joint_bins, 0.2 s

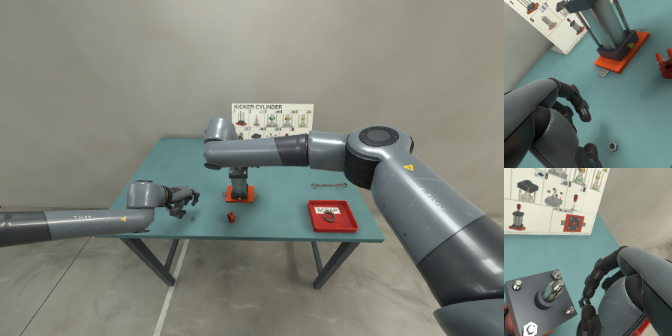R joints 91 22 -89 79 67 -98 129, 632 15 188, -1 1 -100, 59 -81 -1, 1, tips 17 32 107, 25 56 109, 6 45 64, -13 42 57. L joints 66 83 -102 118 29 -26 69, 540 243 64, 0 0 -100, -93 36 0, 16, tips 17 -24 108, 26 -69 109, 6 -44 74, -13 -40 67. Torso joints 678. Base. Head 0 42. Camera 135 2 640, 74 0 -67, 0 -100 0

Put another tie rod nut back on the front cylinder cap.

128 124 128 123 128 128 127 0 128 128 128 128 128 128 128 128 128 128 128 128 128 128 128 127 129 129 128 42 128 128 128 128 128 128 128 128 128 128 128 128 128 128 128 128 128 128
